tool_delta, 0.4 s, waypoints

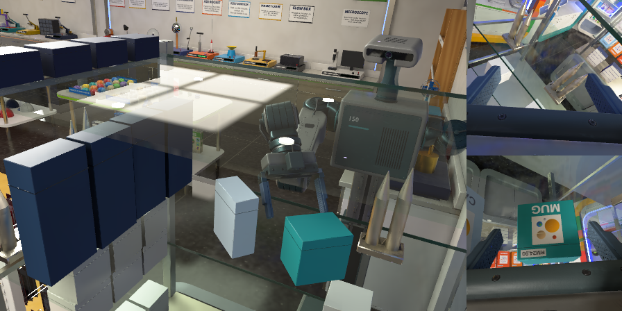R 155 406 668, 16 73 -66, 97 0 24, 110. L 1005 212 628, 7 36 -93, -87 -42 -23, 110. Camera 486, 2 40 92, 100 -5 0

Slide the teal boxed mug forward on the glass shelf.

R437503583500500500500 L500500501500500500500
